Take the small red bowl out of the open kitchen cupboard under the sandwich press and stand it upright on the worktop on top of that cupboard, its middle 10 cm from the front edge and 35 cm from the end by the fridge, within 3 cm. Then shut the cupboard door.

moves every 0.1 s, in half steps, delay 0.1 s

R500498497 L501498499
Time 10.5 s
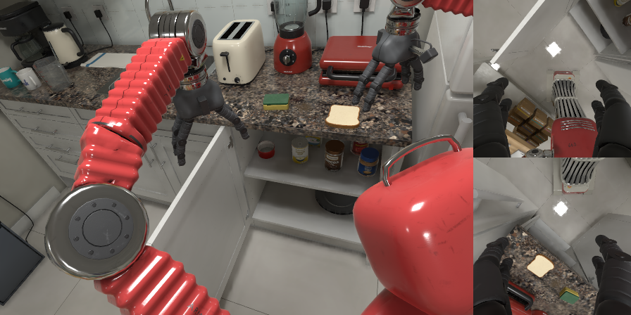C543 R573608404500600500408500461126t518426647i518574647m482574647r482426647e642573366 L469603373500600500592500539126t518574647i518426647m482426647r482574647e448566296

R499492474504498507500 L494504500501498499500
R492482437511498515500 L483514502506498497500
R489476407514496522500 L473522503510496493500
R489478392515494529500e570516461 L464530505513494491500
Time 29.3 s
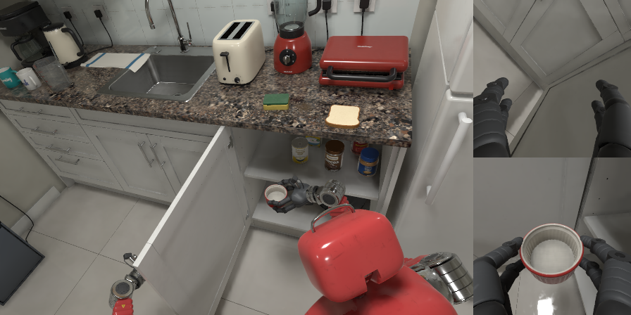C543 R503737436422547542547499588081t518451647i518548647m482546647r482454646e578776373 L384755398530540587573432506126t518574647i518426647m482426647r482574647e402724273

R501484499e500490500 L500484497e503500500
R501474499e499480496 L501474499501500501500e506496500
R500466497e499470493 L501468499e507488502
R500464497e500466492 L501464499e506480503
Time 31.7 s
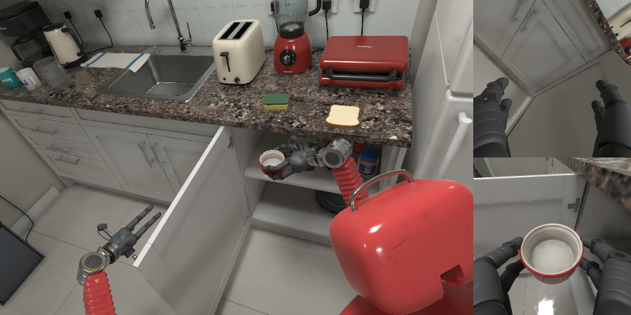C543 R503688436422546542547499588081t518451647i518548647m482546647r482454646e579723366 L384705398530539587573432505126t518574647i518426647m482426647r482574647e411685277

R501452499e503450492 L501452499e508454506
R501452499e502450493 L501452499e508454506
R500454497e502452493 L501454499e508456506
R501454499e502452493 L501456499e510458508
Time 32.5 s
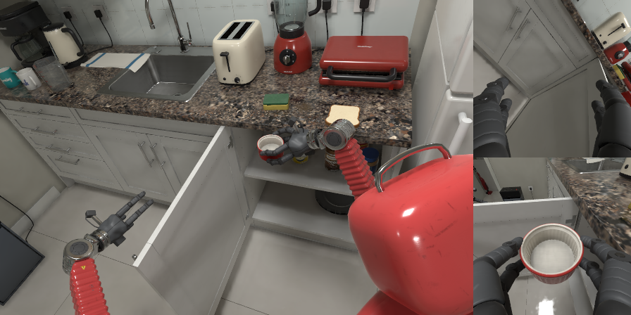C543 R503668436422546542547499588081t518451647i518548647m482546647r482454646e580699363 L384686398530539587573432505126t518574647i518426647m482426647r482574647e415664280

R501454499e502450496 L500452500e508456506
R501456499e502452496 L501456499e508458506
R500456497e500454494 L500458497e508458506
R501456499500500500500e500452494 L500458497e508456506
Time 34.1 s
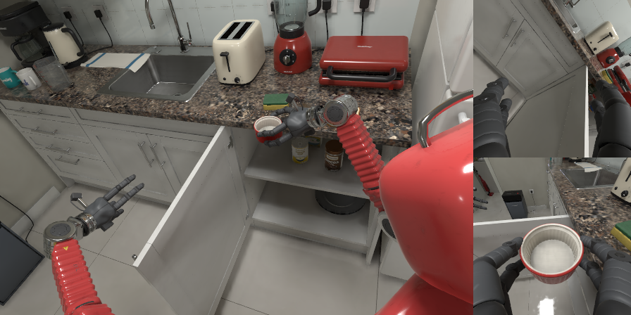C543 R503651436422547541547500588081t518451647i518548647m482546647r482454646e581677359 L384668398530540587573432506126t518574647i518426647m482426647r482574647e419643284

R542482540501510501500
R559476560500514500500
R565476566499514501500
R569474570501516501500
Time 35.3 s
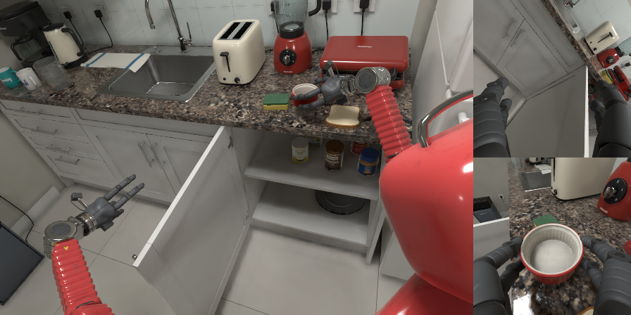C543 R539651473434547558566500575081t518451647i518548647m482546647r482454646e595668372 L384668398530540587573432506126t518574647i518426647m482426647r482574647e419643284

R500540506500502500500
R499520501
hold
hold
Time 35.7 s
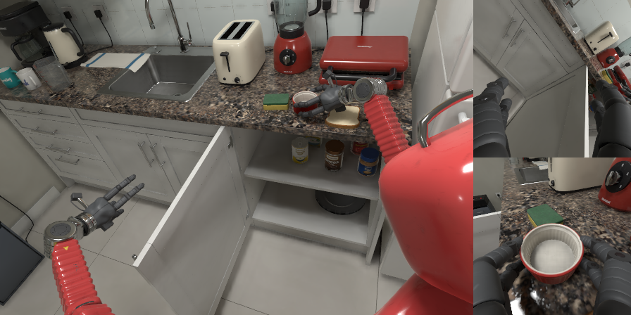C543 R539657474434547559567500574081t518451647i518548647m482546647r482454646e595670371 L384668398530540587573432506126t518574647i518426647m482426647r482574647e419643284

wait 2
R500496497
R500500497
R500504497
R501506499
R501508499
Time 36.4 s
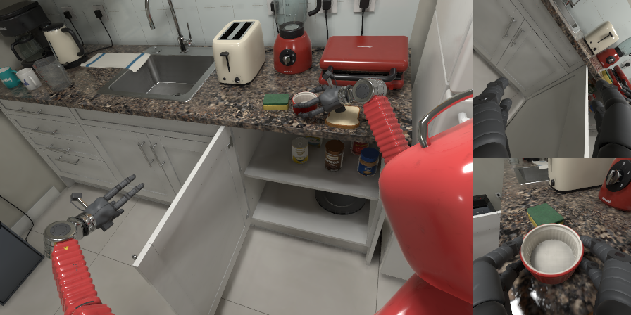C543 R538658474434547559567500574081t518451647i518548647m482546647r482454646e595671370 L384668398530540587573432506126t518574647i518426647m482426647r482574647e419643284

R501508499
R500508497
R502508496
R502510496
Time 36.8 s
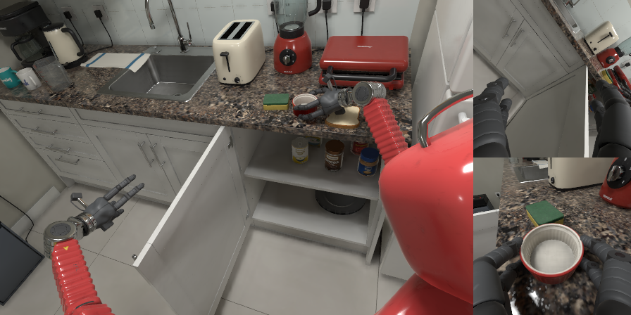C543 R539660474434546559567500574081t518451647i518548647m482546647r482454646e595672370 L384668398530540587573432506126t518574647i518426647m482426647r482574647e419643284

R501496499
hold
hold
hold
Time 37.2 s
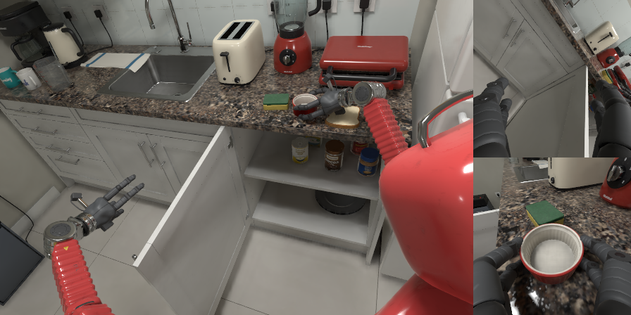C543 R539660474434547559567500574081t518451647i518548647m482546647r482454646e595672370 L384668398530540587573432506126t518574647i518426647m482426647r482574647e419643284

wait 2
Rt500511500i500484499m500483499r500517499 L506508503497502503500
R503494494t500501500i500500501m500500501r500500501 L512522508493504507500
R514480485t500499500i500501500m500501500r500499500 L519536512489506512500
R525464474 L522542512488506514500
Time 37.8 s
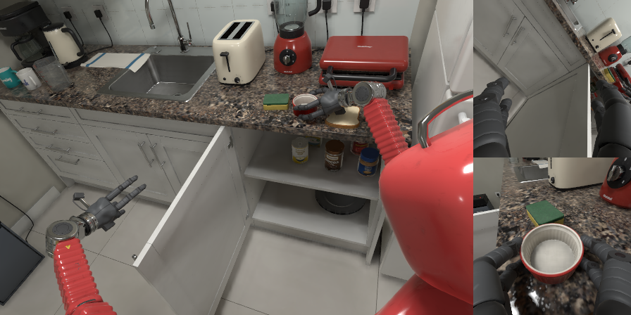C543 R539660474434547559567500574084t518450647i518550647m482548647r482453647e596672369 L386671399531544585575434507126t518574647i518426647m482426647r482574647e420643287

R538450455501502501500t500499500i500500499m500500499r500500499 L528552516485508516500
R544452439503502503500t500499500r500499500 L529558517482510516500
R547464420504504504500t500496500i500505500m500506500r500494500 L532566520481510517500
R544480409505504506500t500493500i500508500m500509500r500491500 L529564517482510519500
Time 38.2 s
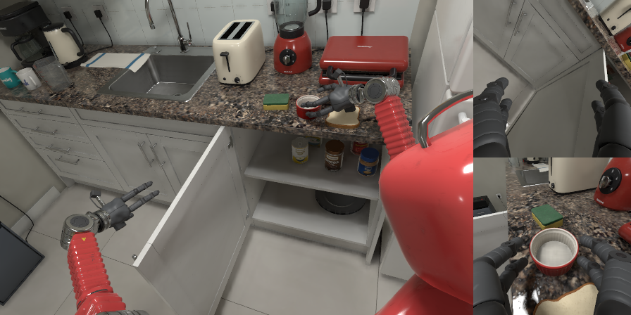C543 R546652466434546560568500574085t518449647i518550646m482548646r482452646e599675367 L390682402530554578581442508126t518574647i518426647m482426647r482574647e422643291

R539490400505506506500t500491500i500511500m500511500r500489500 L529560514484508518500
R533498405505506506500t500490500i500511500m500511500r500488500 L525548510485508513500
R528500418505506506500t500489500i500512500m500512500r500488500 L521540508488506511500
R523502436504504504500i500511500m500512500r500489500 L517530507490504509500
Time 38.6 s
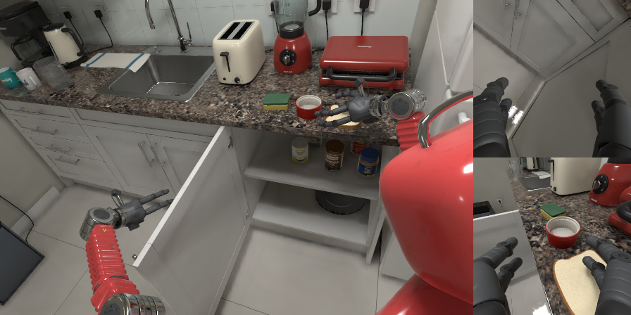C543 R555650445436540565571500570109t518437647i518563647m482561647r482438647e604688352 L396696406528568568588454509126t518574647i518426647m482426647r482574647e427644299

R513500461t500490500i500509500m500511500r500490500 L511516503
Rt500495500
Rt500496500 L500498497
hold
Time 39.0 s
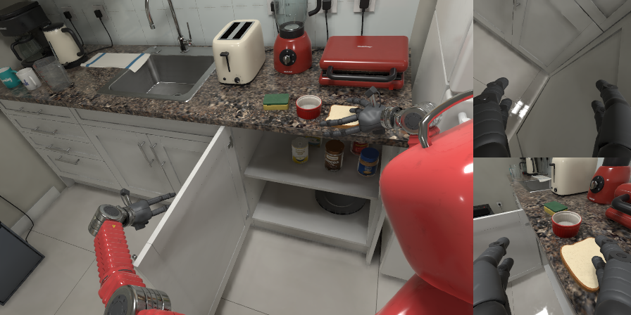C543 R557650439436538567572500569126t518427647i518573646m482574646r482427646e605690348 L398700406527571565590457510126t518574647i518426647m482426647r482574647e428644301

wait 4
R500498500
hold
hold
hold
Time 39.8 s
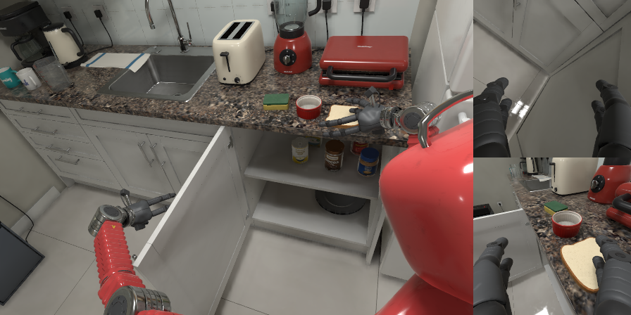C543 R557650439436538567572500569126t518426647i518574647m482574647r482426647e605690348 L398700406527571565590457510126t518574647i518426647m482426647r482574647e428644300

L516496494501502501500
L530496486
L539498478501504501500
L542498475503508500500
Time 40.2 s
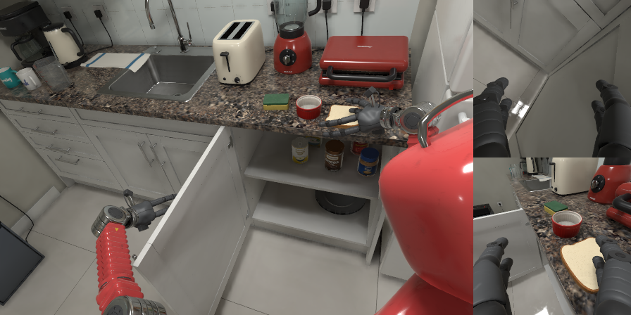C543 R557650439436538567572500569126t518426647i518574647m482574647r482426647e605690348 L403700404527571565590458508126t518574647i518426647m482426647r482574647e425647293

L547498474504512499500
L550498471504514499500
L551496470504516499500r500504498
L554496470506516497500r500502499
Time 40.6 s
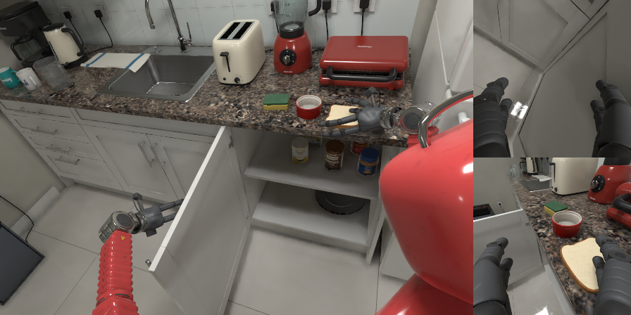C543 R557650439436538567572500569126t518426647i518574647m482574647r482426647e605690348 L411700400532569565591458501126t518574647i518426647m482426647r482573647e423649286

L560498471506518497500
L561498472506518500500r500501500
L568498474506518500500
L572496475507516499500
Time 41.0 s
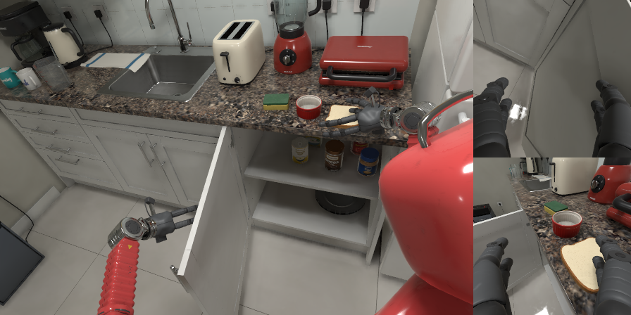C543 R557650439436538567572500569126t518426647i518574647m482574647r482426647e605690348 L424700394540567563590458488126t518574647i518426647m482426647r482573647e421651279

L575496478506516497500r500502499
L578498479506516497500
L584498483506516500500
L589498485507516502500
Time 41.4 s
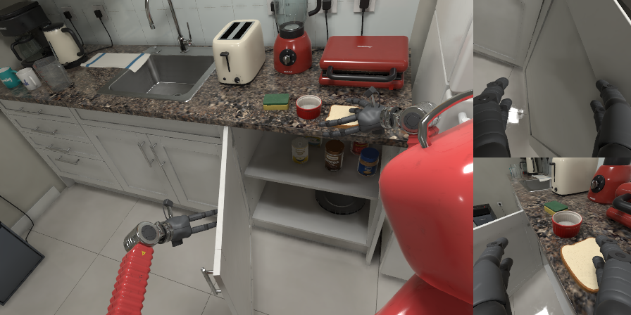C543 R557650439436538567572500569126t518426647i518574647m482574647r482426647e605690348 L442700389548563561587458475126t518574647i518426647m482426647r482573647e421653272

L594496491508516500500r500501500
L597498494507516499500
L599498500507516499500
L602498503508516500500
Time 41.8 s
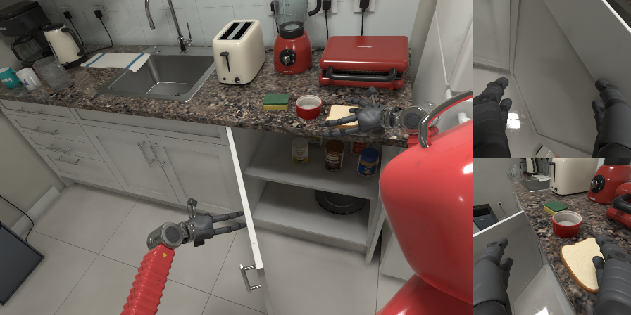C543 R557650439436538567572500569126t518426647i518574647m482574647r482426647e605690348 L462700388554560558584460463126t518574647i518426647m482426647r482574647e423656272

L609498510510514502500
L608496516510514502500
L606496523508512500500
L600496528507510502500
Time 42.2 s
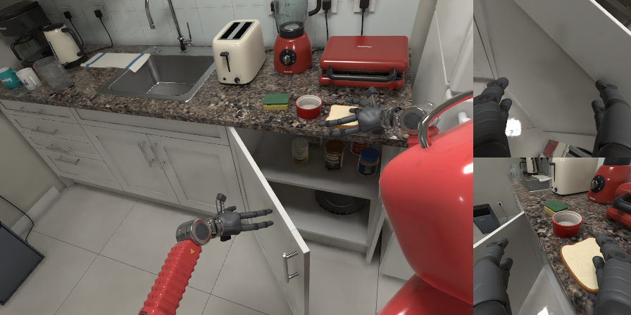C543 R557650439436538567572500569126t518426647i518574647m482574647r482426647e605690348 L484700392560557557580463453126t518574647i518426647m482426647r482574647e427661279

L598498531508510503500
L593496535510508502500
L587498537508506500500
L583498541508506500500
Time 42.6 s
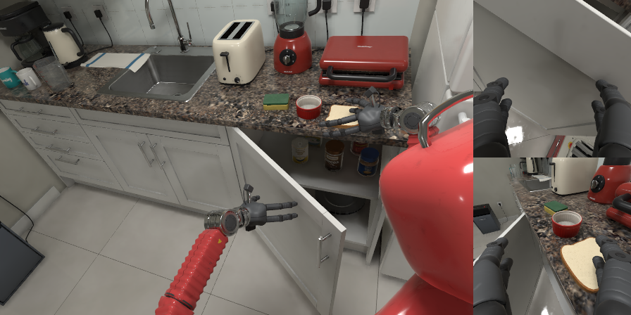C543 R557650439436538567572500569126t518426647i518574647m482574647r482426647e605690348 L503700399562555556577467446126t518574647i518426647m482426647r482574647e435666290

L577498541507506502500
L570496542508504503500
L567496545508504503500
L564498544507502502500
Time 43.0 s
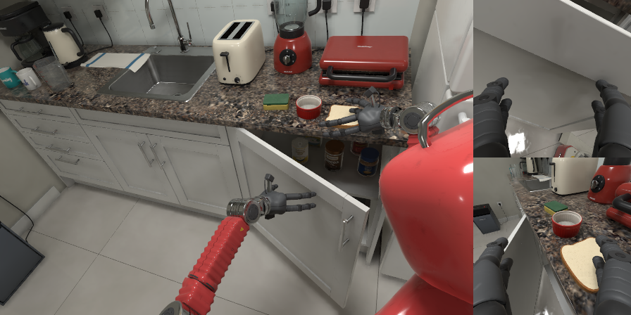C543 R557650439436538567572500569126t518426647i518574647m482574647r482426647e605690348 L517700407563553557576471442126t518574647i518426647m482426647r482574647e442668298

L559498544507502502500
L553496544507502502500
L549496545507500502500
L547498544507500502500
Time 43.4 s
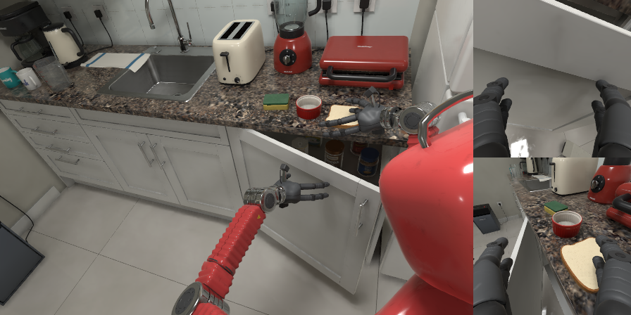C543 R557650439436538567572500569126t518426647i518574647m482574647r482426647e605690348 L529700418564551558575475439126t518574647i518426647m482426647r482574647e454669310

L543498542507500502500
L538496539507500502500
L533498537507498502500
L533498537508498500500
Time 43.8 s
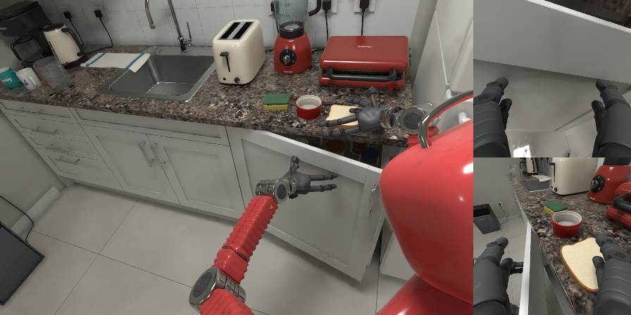C543 R557650439436538567572500569126t518426647i518574647m482574647r482426647e605690348 L537700425564549560575478438126t518574647i518425646m482426647r482574647e461668316

L529498533507498502500
L527496530507498502500
L524496530506498500500
L521498527506498500500
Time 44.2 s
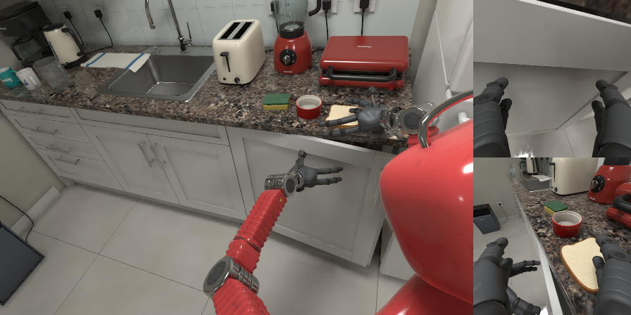C543 R557650439436538567572500569126t518426647i518574647m482574647r482426647e605690348 L542700433562546563576482438126t518574647i518426646m482426647r482574647e469667321

L517498525
L516496521504498502500
L513496521504498502500
L511498515
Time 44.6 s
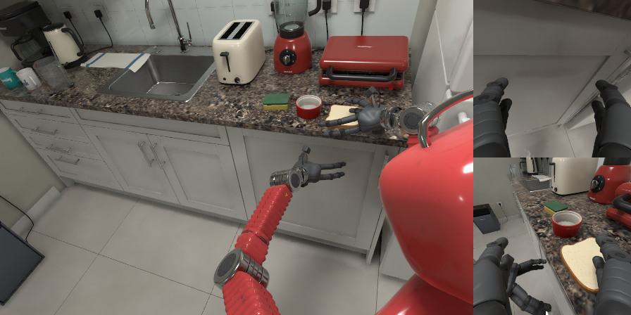C543 R557650439436538567572500569126t518426647i518574647m482574647r482426647e605690348 L546700438562544565577484438126t518574647i518426646m482426647r482574647e475666325

L505496509503500500500
L503496503
hold
hold
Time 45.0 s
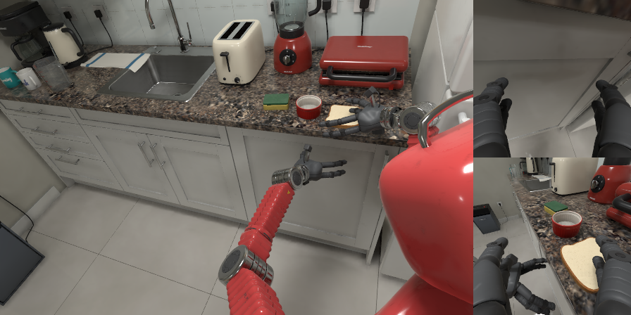C543 R557650439436538567572500569126t518426647i518574647m482574647r482426647e605690348 L547700440561544566577485438126t518574647i518426646m482426647r482574647e478665326

L486494472
L469488445
L453486421
L452482414
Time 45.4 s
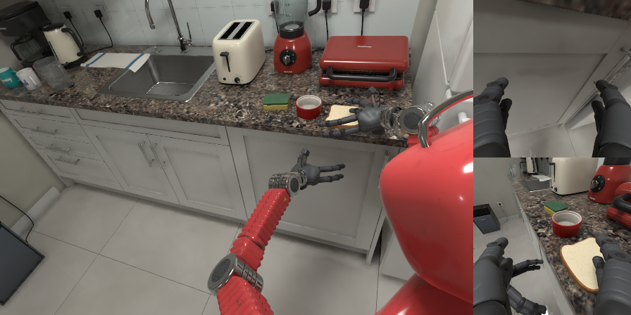C543 R557650439436538566572500569126t518426647i518574647m482574647r482426647e605690348 L543699433561544566577485438126t518574647i518426646m482426647r482574647e472667322

L451484410
L451482415
L456484424
L469486442
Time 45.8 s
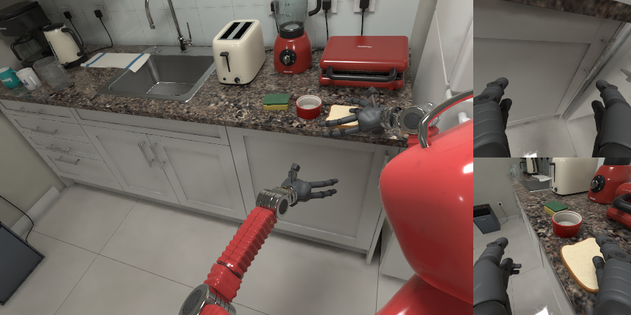C543 R557650439436538566572500569126t518426647i518574647m482574647r482426647e605690348 L533696415561544566577486438126t518574647i518426646m482426647r482574647e455671308

L482492465
hold
hold
hold
